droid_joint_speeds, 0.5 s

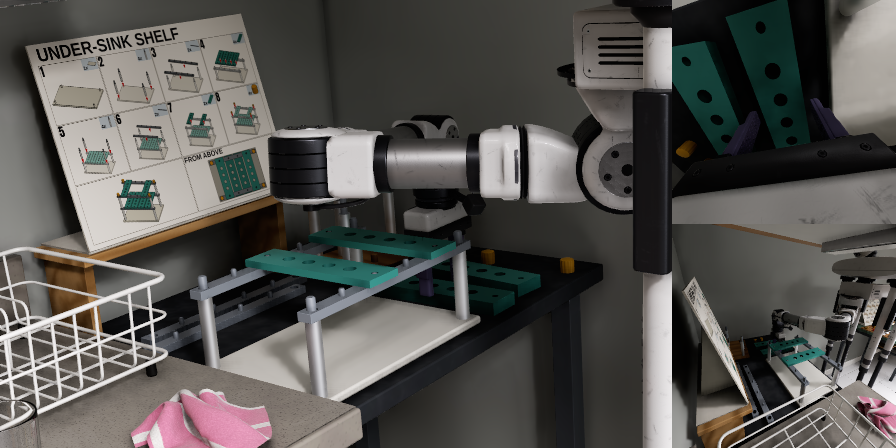R joints -35 92 96 119 91 84 96, 631 -175 891, 0 0 -100, 0 100 0, 71. Torso joints 662. Base. Camera -320 1098 1406, 65 -72 -25, -75 -65 -9

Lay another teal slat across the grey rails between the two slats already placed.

[0.00, 0.00, 0.00, 0.00, 0.00, 0.00, 0.00, 0.72, 0.000, 0.000, 0.000, 0.000]
